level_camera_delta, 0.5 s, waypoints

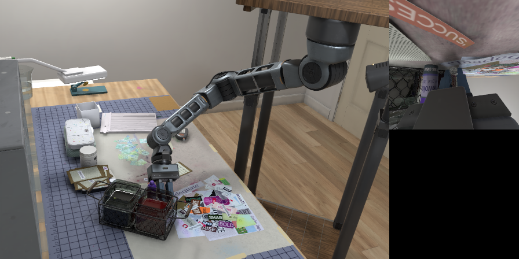R -27 829 1013, 19 63 -75, 92 14 36, 17. Camera 850, 4 48 88, 100 -8 0

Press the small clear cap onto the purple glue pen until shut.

R502431512500500501483
